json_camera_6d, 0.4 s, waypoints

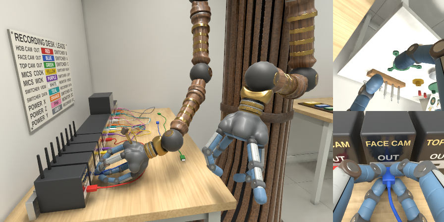R -237 222 729, -92 40 0, 20 44 87, 19, tips 0 -19 179, 18 -1 179, 0 19 179, -19 1 179. L 160 177 523, -32 95 0, 94 32 10, 32, tips 0 26 163, 144 0 160, 0 -26 163, -146 0 158. Base. Camera 436, -3 -97 -25
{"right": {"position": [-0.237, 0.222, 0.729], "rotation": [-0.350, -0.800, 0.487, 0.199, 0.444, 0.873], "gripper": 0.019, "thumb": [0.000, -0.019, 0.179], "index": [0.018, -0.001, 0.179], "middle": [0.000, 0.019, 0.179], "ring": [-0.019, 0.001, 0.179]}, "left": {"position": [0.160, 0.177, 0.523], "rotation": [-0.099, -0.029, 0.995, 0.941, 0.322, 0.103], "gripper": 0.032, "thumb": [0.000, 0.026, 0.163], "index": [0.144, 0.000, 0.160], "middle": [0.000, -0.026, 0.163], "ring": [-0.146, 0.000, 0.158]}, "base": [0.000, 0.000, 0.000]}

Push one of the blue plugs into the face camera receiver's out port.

{"right": {"position": [-0.239, 0.225, 0.730], "rotation": [-0.385, -0.783, 0.488, 0.235, 0.428, 0.873], "gripper": 0.004, "thumb": [0.000, -0.014, 0.177], "index": [0.012, 0.000, 0.176], "middle": [0.000, 0.013, 0.176], "ring": [-0.011, 0.000, 0.176]}, "left": {"position": [0.160, 0.177, 0.523], "rotation": [-0.098, -0.030, 0.995, 0.941, 0.322, 0.103], "gripper": 0.033, "thumb": [0.000, 0.027, 0.162], "index": [0.146, 0.000, 0.157], "middle": [0.000, -0.026, 0.162], "ring": [-0.146, 0.000, 0.158]}, "base": [0.000, 0.000, 0.000]}
